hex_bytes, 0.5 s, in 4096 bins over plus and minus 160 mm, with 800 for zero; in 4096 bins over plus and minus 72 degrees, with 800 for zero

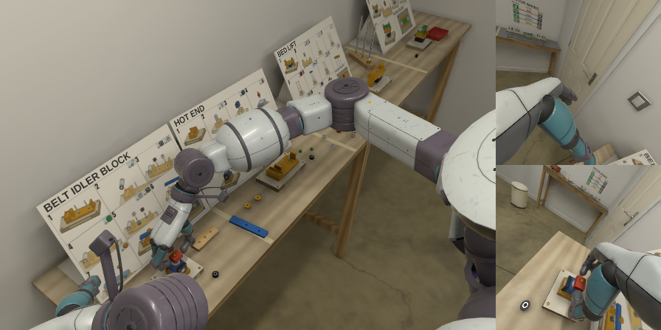R -188 943 720, 0 100 -1, -64 0 -77, 23, tips 24 28 133, 25 88 135, 9 54 93. L -287 593 348, -42 61 67, 74 -19 64, 119, tips 21 14 152, 30 -130 154, 6 -130 154. Base. Camera 1017, 0 65 76, 100 0 0

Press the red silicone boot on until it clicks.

8447FE6577FF7D3800C8A7FE7EF7FC7F4819801800800800800800800800800800000800800800800800800800800800800800800
